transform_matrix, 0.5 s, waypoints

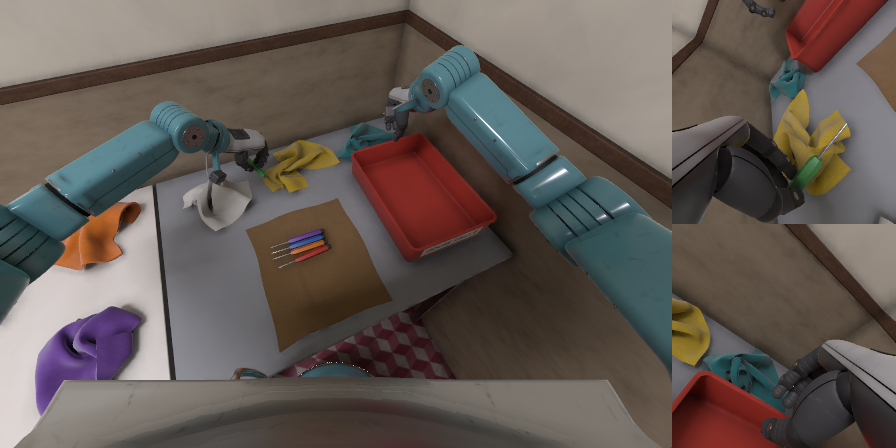R 669 -139 152, 8 1 -100, 98 17 8, 23, tips 15 28 124, 21 66 126, 4 66 125. L 624 205 84, 22 13 -97, -68 73 -5, 9, tips 15 -34 124, 21 -58 125, 4 -57 125. Base. Head 0 57. Camera 143 0 555, 54 0 -84, 0 -100 0
right matrix: -0.174 0.981 0.082 0.669 0.985 0.174 0.013 -0.139 -0.001 0.083 -0.997 0.152; gripper: 0.023; thumb: 0.015 0.028 0.124; index: 0.021 0.066 0.126; middle: 0.004 0.066 0.125
left matrix: -0.702 -0.678 0.217 0.624 -0.667 0.733 0.132 0.205 -0.249 -0.052 -0.967 0.084; gripper: 0.009; thumb: 0.015 -0.034 0.124; index: 0.021 -0.058 0.125; middle: 0.004 -0.057 0.125
base: 0.000 0.000 0.000
head: -0.001 1.000

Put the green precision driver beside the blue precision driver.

right matrix: -0.174 0.981 0.082 0.669 0.985 0.173 0.013 -0.139 -0.002 0.083 -0.997 0.153; thumb: 0.015 0.029 0.124; middle: 0.004 0.065 0.125
left matrix: -0.212 -0.972 0.104 0.536 -0.948 0.230 0.221 0.138 -0.239 -0.052 -0.970 0.085; gripper: 0.000; thumb: 0.016 -0.041 0.122; index: 0.021 -0.055 0.124; middle: 0.005 -0.055 0.124
